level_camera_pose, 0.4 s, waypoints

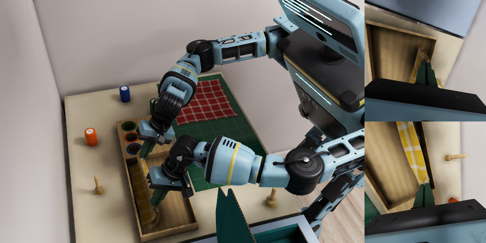R -120 967 854, -42 89 -16, -86 -45 -23, 2. L -73 970 669, -41 90 -17, -87 -44 -23, 2. Base. Camera 1066, 0 69 72, 100 -1 0
R470742463458589484414455477002 L482742417459590483413456477002 B500500500

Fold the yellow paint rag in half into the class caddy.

R483756467486599491405484474000 L495757421487599491404485475000
